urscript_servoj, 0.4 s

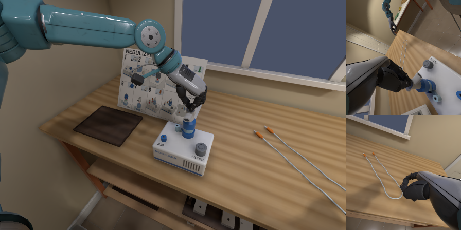R joints 57 109 -61 121 -83 41 -144, 382 -438 143, -2 37 -93, 96 -26 -12, 0, tips 33 78 94, 28 110 121, 5 40 64. L joints -50 135 61 105 126 -43 -49, 497 131 217, 27 1 -96, -4 100 0, 0, tips 15 -42 124, 23 -50 125, 6 -48 124. Torso joints 313. Base. Head 24 41. Camera 141 34 497, 69 31 -66, 41 -91 0
servoj([1.0014, 1.9106, -1.0570, 2.1031, -1.4439, 0.7197, -2.5083]) # right
rq_move(255) # right
set_thumb([0.033, 0.078, 0.094]) # right
set_index([0.028, 0.110, 0.121]) # right
set_middle([0.005, 0.040, 0.064]) # right
servoj([-0.8771, 2.3612, 1.0593, 1.8244, 2.2034, -0.7421, -0.8532]) # left
rq_move(255) # left
set_thumb([0.015, -0.042, 0.124]) # left
set_index([0.023, -0.050, 0.125]) # left
set_middle([0.006, -0.048, 0.124]) # left
set_torso([0.313])
set_base([0.000, 0.000, 0.0000])
set_head([0.4190, 0.7173])

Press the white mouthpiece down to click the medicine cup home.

servoj([1.0027, 1.9121, -1.0543, 2.1046, -1.4423, 0.7222, -2.5078]) # right
servoj([-0.8670, 2.3610, 1.0683, 1.8122, 2.2222, -0.7727, -0.8585]) # left
set_thumb([0.016, -0.042, 0.123]) # left
set_index([0.024, -0.053, 0.125]) # left
set_middle([0.007, -0.052, 0.124]) # left
set_base([0.000, 0.000, -0.0006])
